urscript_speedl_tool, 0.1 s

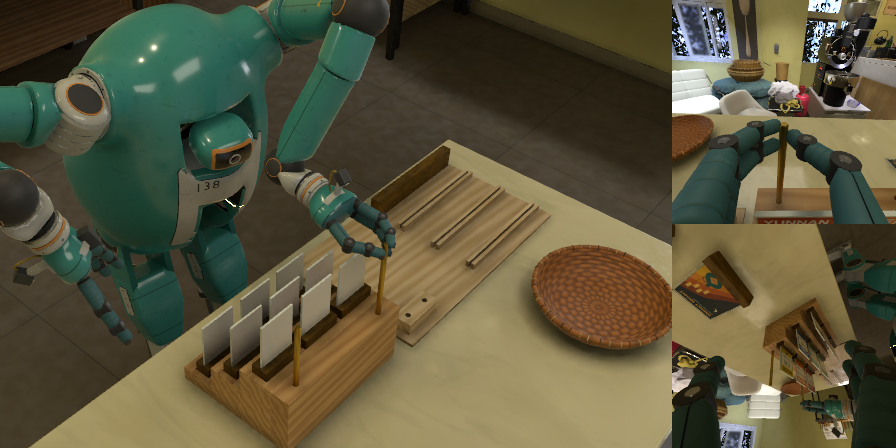R -271 931 930, 46 88 14, -31 1 95, 126, tips 0 -75 146, 12 74 147, -12 74 147. L 126 994 1133, 73 22 -65, -67 0 -75, 5, tips 0 11 146, 12 -11 147, -12 -11 147. Base. Camera 2025, 3 64 77, 100 -5 0

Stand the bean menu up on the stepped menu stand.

speedl(in_tool([0.000, 0.000, 0.000, 0.00, 0.00, 0.00]), a=5) # right
rq_move(0) # right
set_thumb([0.000, 0.000, 0.000]) # right
set_index([0.000, 0.000, 0.000]) # right
set_middle([0.000, 0.000, 0.000]) # right
speedl(in_tool([-0.020, -0.001, 0.005, 0.00, 0.00, 0.00]), a=5) # left
rq_move(255) # left
set_thumb([0.000, 0.000, 0.000]) # left
set_index([0.000, 0.000, 0.000]) # left
set_middle([0.000, 0.000, 0.000]) # left
set_base([0.000, 0.000, 0.00])
